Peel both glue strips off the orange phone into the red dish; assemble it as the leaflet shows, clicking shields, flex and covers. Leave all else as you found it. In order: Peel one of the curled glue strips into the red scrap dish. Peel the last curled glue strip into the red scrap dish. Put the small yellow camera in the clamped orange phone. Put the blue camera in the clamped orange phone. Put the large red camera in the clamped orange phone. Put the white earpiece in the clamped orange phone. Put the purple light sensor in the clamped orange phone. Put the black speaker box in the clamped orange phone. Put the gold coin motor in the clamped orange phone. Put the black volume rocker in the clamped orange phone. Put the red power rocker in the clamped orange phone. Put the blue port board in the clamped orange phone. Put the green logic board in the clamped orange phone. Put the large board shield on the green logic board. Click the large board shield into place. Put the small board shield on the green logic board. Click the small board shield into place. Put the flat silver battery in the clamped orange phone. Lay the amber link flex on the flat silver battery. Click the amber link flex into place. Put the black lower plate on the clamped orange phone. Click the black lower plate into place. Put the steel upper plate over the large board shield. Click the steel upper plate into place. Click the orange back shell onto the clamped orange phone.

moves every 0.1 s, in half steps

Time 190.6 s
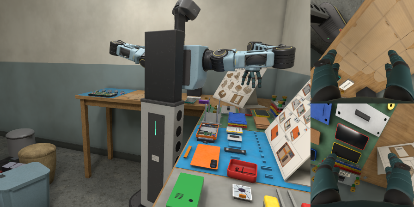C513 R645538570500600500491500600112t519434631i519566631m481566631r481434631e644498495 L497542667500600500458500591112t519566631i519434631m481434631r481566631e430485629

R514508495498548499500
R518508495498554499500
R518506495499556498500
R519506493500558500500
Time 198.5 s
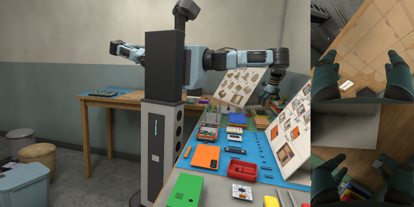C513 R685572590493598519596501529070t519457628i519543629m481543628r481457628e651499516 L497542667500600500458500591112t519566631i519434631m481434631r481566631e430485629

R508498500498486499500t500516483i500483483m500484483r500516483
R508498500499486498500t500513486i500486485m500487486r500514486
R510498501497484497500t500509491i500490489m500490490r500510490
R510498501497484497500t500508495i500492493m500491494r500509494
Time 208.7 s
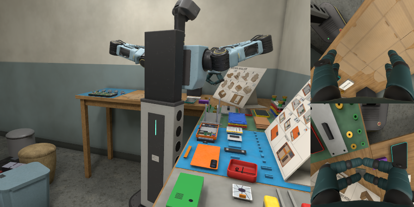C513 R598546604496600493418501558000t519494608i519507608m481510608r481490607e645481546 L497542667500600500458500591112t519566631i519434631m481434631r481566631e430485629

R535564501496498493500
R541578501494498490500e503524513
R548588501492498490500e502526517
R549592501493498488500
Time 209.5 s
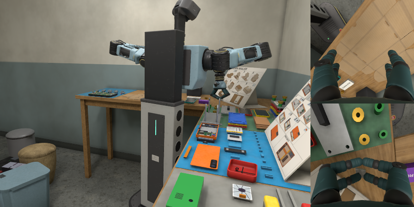C513 R612572605505599487418512556000t519494608i519507608m481510608r481490607e646491551 L497542667500600500458500591112t519566631i519434631m481434631r481566631e430485629

R517558498
R509550498
R503538497i500499499
R501528498e498508508
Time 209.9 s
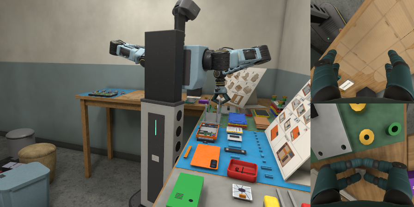C513 R613580605506599487418512556000t519494608i519507608m481510608r481490607e646495552 L497542667500600500458500591112t519566631i519434631m481434631r481566631e430485629

R501518498
hold
Rt500497500i500502500m500502501r500498501
Rt500491500i500508500m500506501r500494501
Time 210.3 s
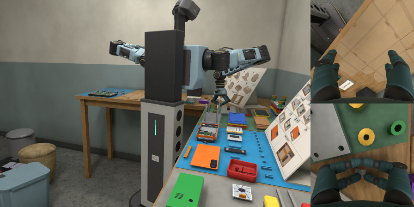C513 R613582605506599487418512556000t519492608i519508608m481511607r481489608e646495553 L497542667500600500458500591112t519566631i519434631m481434631r481566631e430485629

Rt500488501i500511501m500509502r500491502
Ri500510501r500493501
Rm500507501
Rm500506502
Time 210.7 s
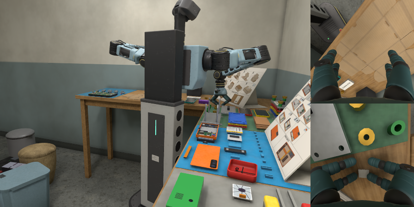C513 R614582605506599488418512556021t519481609i519519610m481518608r481482609e646495552 L497542667500600500458500591112t519566631i519434631m481434631r481566631e430485629

Rm500505502
Rm500504502
hold
hold
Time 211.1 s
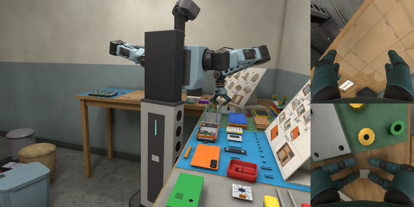C513 R613582605506599488418512556022t519481609i519519610m481520608r481481609e646495552 L497542667500600500458500591112t519566631i519434631m481434631r481566631e430485629

R501498498
R501492498m500502503
R501486496503500505500
R501482496508500510500m500500502
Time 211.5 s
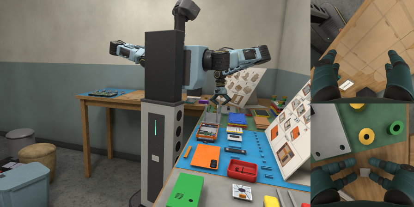C513 R614581605505599488418511557022t519481609i519519610m481522611r481481609e646495552 L497542667500600500458500591112t519566631i519434631m481434631r481566631e430485629

R501480496510500515500m500498499
R501480496512500518500
Rm500498499
R501492498506500508500
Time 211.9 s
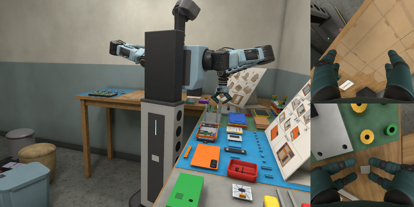C513 R614578605497600494418501557022t519481609i519519610m481520610r481481609e648495546 L497542667500600500458500591112t519566631i519434631m481434631r481566631e430485629

hold
hold
hold
hold
hold
hold
R501500496
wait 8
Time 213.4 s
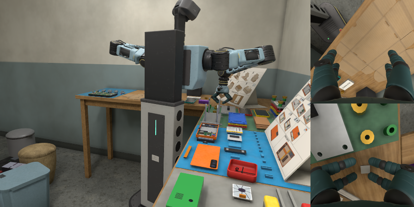C513 R614578605496600494418500557022t519481609i519519610m481519610r481481609e649495545 L497542667500600500458500591112t519566631i519434631m481434631r481566631e430485629

R496510501505496495500
R491520502510492492500
R491526504510492492500
R493526502508494494500
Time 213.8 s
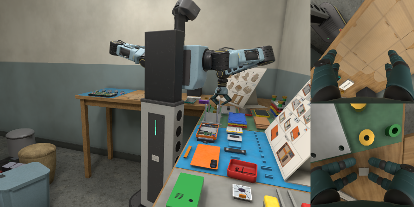C513 R613581606499600499416500554022t519481609i519519610m481519610r481481609e648496545 L497542667500600500458500591112t519566631i519434631m481434631r481566631e430485629

R496518501
R498512499
hold
hold
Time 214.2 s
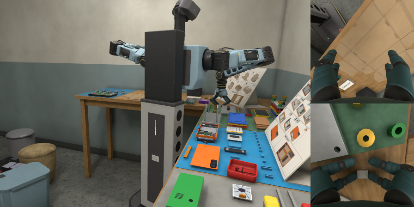C513 R612583606500600500415500553022t519481609i519519610m481519610r481481609e648497546 L497542667500600500458500591112t519566631i519434631m481434631r481566631e430485629

hold
Rt500505500i500494500m500494500r500505500
hold
Rt500505500m500494500r500505500
Rt500505500i500494500m500500499r500499500
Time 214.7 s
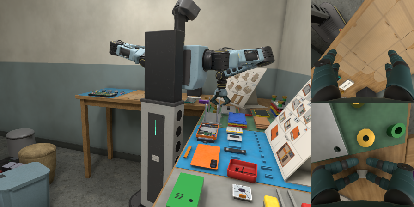C513 R612583606500600500415500553012t519486609i519514610m481515610r481485609e648497546 L497542667500600500458500591112t519566631i519434631m481434631r481566631e430485629

Rt500505500i500494500r500499500
Rt500505500i500494500
Rt500505499i500494499
Ri500497499
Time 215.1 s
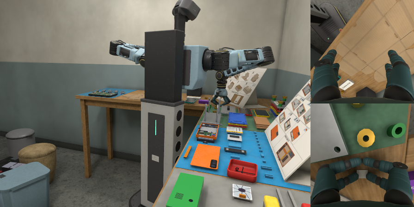C513 R612583606500600500415500553001t519491609i519508610m481515609r481485609e648497546 L497542667500600500458500591112t519566631i519434631m481434631r481566631e430485629

Rt500501499i500498498m500496499r500503499
Rt500501499i500498498r500504499
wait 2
R499488498
R495472496
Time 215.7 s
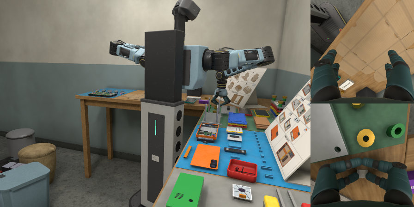C513 R612582606500600500415500553000t519493609i519507608m481515609r481485609e648497546 L497542667500600500458500591112t519566631i519434631m481434631r481566631e430485629

R486448496e500472492
R474428495500502500500e497464495
R462406494500504500500e495454496
R452390493500506500500e492450498
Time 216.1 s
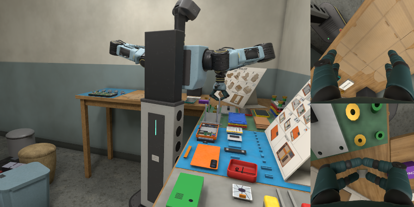C513 R608571606500600500416500555000t519493609i519507608m481515609r481485609e648492545 L497542667500600500458500591112t519566631i519434631m481434631r481566631e430485629

R451386491e490450499
R451390491499504502500e487452501
R455402490499504502500
R461414491
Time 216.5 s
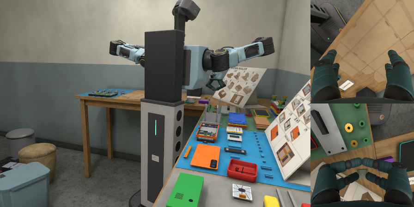C513 R601553605500600500418500557000t519493609i519507608m481515609r481485609e646484545 L497542667500600500458500591112t519566631i519434631m481434631r481566631e430485629

R469432494498504499500
R476446496
R485466496
hold
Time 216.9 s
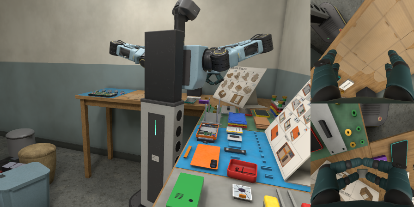C513 R597545604501600500418501558000t519493609i519507608m481515609r481485609e645480545 L497542667500600500458500591112t519566631i519434631m481434631r481566631e430485629

hold
hold
hold
B499500498
B497499493
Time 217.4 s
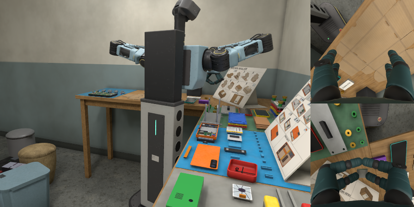C513 R597545604500600499419501558000t519493609i519507608m481515609r481485609e645480545 L497542667500600500458500591112t519566631i519434631m481434631r481566631e430485629

B494499485
B491498476
B488497467
B484496459
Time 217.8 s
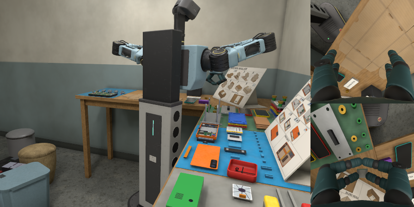C513 R599545594500600499423501564000t519493609i519507608m481515609r481485609e643480535 L505542665500600500465500594112t519566631i519434631m481434631r481566631e434485632

B481496452
B478496445
B476496439
B474495433
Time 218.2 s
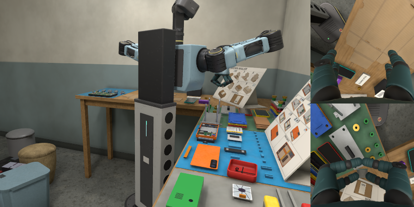C513 R602545573500600499435501576000t519493609i519507608m481515609r481485609e636480509 L520542658500600500481500598112t519566631i519434631m481434631r481566631e445485636

B472495428
B470495423
B468495419
B467494416
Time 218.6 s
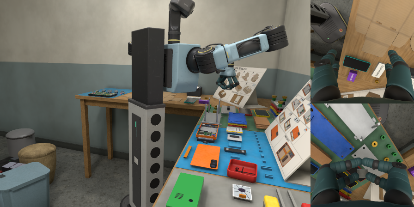C513 R600545544500600499453501588000t519493609i519507608m481515609r481485609e620480475 L539542645500600500503500600112t519566631i519434631m481434631r481566631e460485641

B467494413
B466495412
B465495412
B465494412
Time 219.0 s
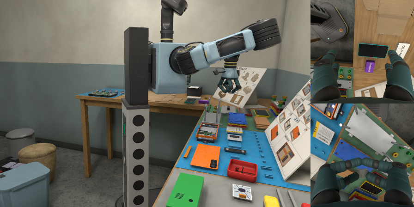C513 R591545513500600499476500597000t519493609i519507608m481515609r481485609e593480441 L557542626500600500528500596112t519566631i519434631m481434631r481566631e479485641

B466494413
B467495415
B468495418
B470495421
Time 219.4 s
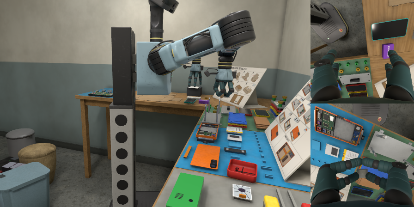C513 R575545486500600500500500600000t519493609i519507608m481515609r481485609e559480416 L568542604500600500550500587112t519566631i519434631m481434631r481566631e497485637

B471495426
B473495431
B475495436
B478496442
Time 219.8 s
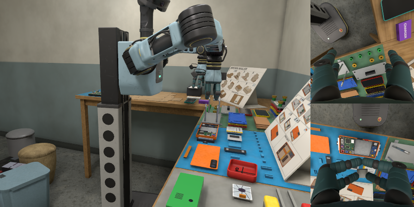C513 R557545468500600500520500598000t519493609i519507608m481515609r481485609e527480401 L574542584500600500566500575112t519566631i519434631m481434631r481566631e511485631

B481496450
B484497458
B486497465
B489498472
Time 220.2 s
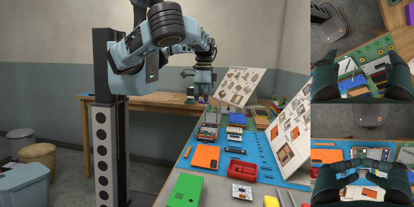C513 R545545458500600500531501595000t519493609i519507608m481515609r481485609e505480396 L575542572500600500574500567112t519566631i519434631m481434631r481566631e519485625

B493498481
B497499490
hold
hold
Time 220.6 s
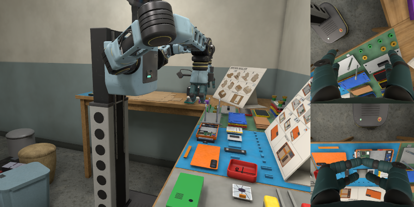C513 R542545456500600500533501594000t519493609i519507608m481515609r481485609e499480394 L575542569500600500576500565112t519566631i519434631m481434631r481566631e521485623

hold
hold
hold
hold
hold
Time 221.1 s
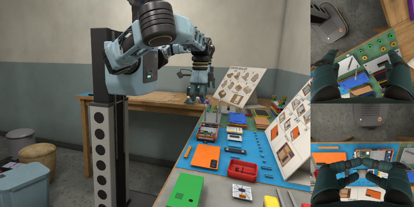C513 R542545457500600500533501594000t519493609i519507608m481515609r481485609e499480394 L575542570500600500576500565112t519566631i519434631m481434631r481566631e521485624

hold
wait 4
R498506499
R498520499
R498550501
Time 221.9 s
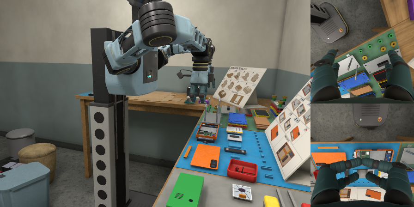C513 R542546457500600499533501594000t519493609i519507608m481515609r481485609e500480394 L575542570500600500576500565112t519566631i519434631m481434631r481566631e521485624

R499580502
R499604502
R499612502e528544505
R499606502e524538504
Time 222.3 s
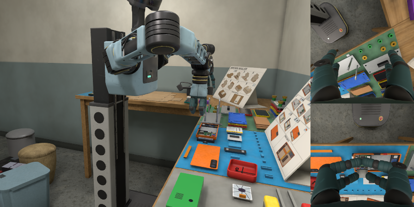C513 R543560457499600499533501594000t519493609i519507608m481515609r481485609e503486395 L575542570500600500576500565112t519566631i519434631m481434631r481566631e521485624

R499592502
R498572501501500498500
R498552499
R498530499
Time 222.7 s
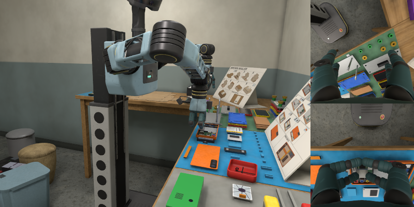C513 R543573457499600500533501594000t519493609i519507608m481515609r481485609e507491396 L575542570500600500576500565112t519566631i519434631m481434631r481566631e521485624

hold
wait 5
R499498498
hold
hold
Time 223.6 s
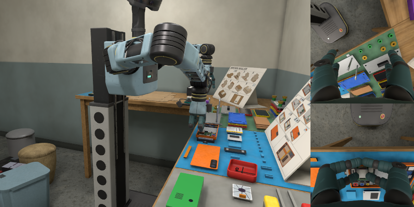C513 R543575457500600500533500594000t519493609i519507608m481515609r481485609e507492396 L575542570500600500576500565112t519566631i519434631m481434631r481566631e521485624

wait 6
R500504500
R499510502502500499500
R499514502
R498514501
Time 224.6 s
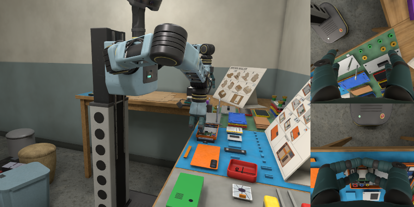C513 R543576458500600500533500594000t519493609i519507608m481515609r481485609e507493396 L575542570500600500576500565112t519566631i519434631m481434631r481566631e521485624

hold
hold
R499502498t500498500i500502500m500499499r500501499
Rt500493500i500507500m500501499r500499499
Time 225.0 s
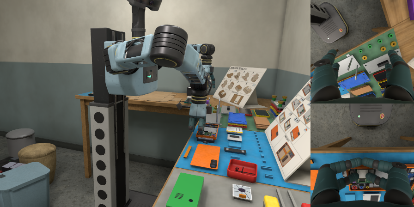C513 R543577458500600501533499594000t519493609i519507609m481515609r481485609e507494396 L575542570500600500576500565112t519566631i519434631m481434631r481566631e521485624

Rt500489501i500511501m500503500r500497500
Rm500504500r500496500
Rt500495500i500506500m500503500r500497500
hold
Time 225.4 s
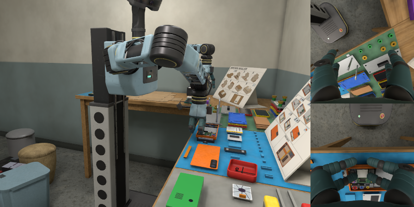C513 R543578457500600501533499594019t519482609i519517609m481518609r481482609e507494396 L575542570500600500576500565112t519566631i519434631m481434631r481566631e521485624

hold
R498498499
R498494499
R498490499
R498486499
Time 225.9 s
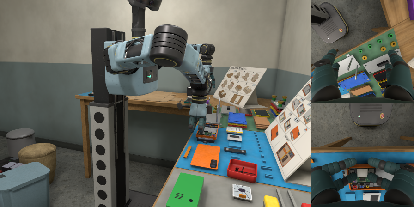C513 R543577457500600501533499594020t519482609i519518609m481518609r481482609e507493396 L575542570500600500576500565112t519566631i519434631m481434631r481566631e521485624

R498482499
R498482499
R498482499
hold
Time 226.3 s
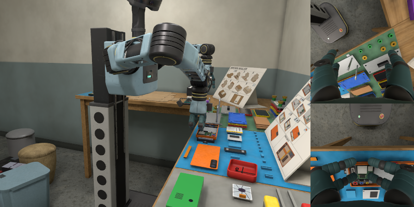C513 R543574457500600501533499594020t519482609i519518609m481518609r481482609e506492396 L575542570500600500576500565112t519566631i519434631m481434631r481566631e521485624

hold
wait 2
R496502499t500505500i500495500m500495500r500505500
R496508499
R496512499t500505500i500495500m500495500r500505500
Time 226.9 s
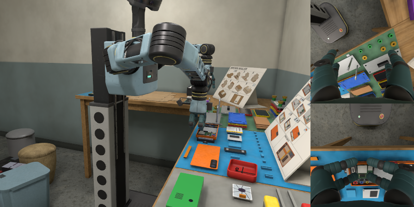C513 R543574457500600501533499594014t519485609i519515609m481515609r481485609e506492396 L575542570500600500576500565112t519566631i519434631m481434631r481566631e521485624

R498514499t500505500i500495500m500495500r500505500
R498512499t500505500i500495500m500495500r500505500
R498512499t500505500i500495500m500495500r500505500
R498510499t500505500i500495500m500495500r500505500
